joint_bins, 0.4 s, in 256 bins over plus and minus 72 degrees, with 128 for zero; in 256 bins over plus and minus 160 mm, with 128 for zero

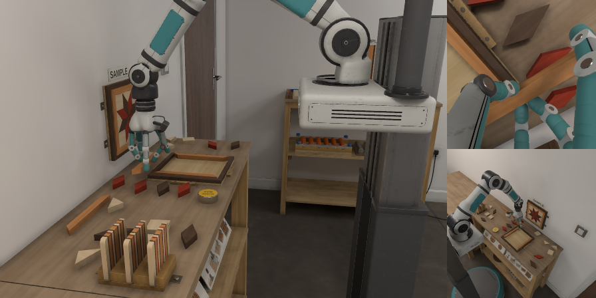R joints 0 47 97 3 36 -2, 614 5 82, 0 3 -100, 100 -1 0, 18, tips 0 -18 146, 89 -29 146, 10 14 146, -9 13 146, -94 -30 144. Torso joints 844. Base. Camera 185 1080 465, 17 -94 -30, -98 -18 0

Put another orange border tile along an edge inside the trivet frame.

144 131 127 129 126 112 5 128 128 128 128 128 128 128 128 128 128 128 128 128 128 128 128 128 128 128
